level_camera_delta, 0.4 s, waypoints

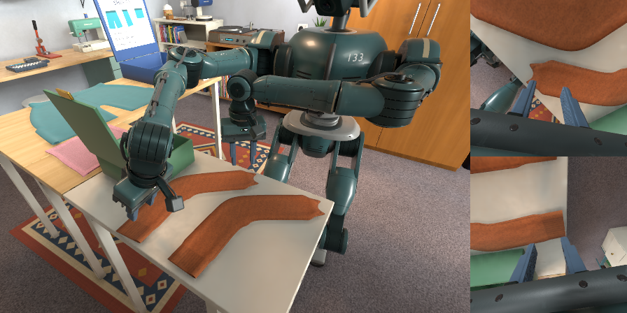R -213 398 375, -35 92 19, -46 1 -89, 40. L 16 396 548, 0 100 0, -99 0 -11, 40. Base. Camera 482, -1 58 82, 100 1 0

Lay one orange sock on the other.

R473565502500500501500 L497569509500500500500 B500500500
